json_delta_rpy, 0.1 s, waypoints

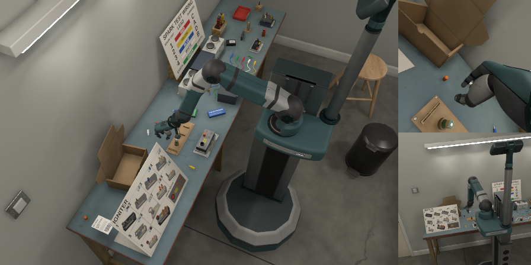R 163 -560 89, -2 0 -100, 18 -98 0, 12, tips 15 28 124, 15 66 126, 7 44 74. Base. Camera 1027 38 1614, -52 -24 -82, -41 91 0

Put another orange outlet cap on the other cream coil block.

{"arm": {"position": {"x": 49.1, "y": -37.5, "z": -16.9}, "rotation": {"roll": 0.0, "pitch": -1.0, "yaw": 2.0}, "thumb": {"thumb_x": 0.0, "thumb_y": 0.1, "thumb_z": 0.0}, "index": {"index_x": -0.1, "index_y": 0.3, "index_z": 0.0}, "middle": {"middle_x": 0.0, "middle_y": -0.1, "middle_z": 0.0}}, "base": {"forward": -0.5, "left": 0.0, "turn_left": 0.0}}
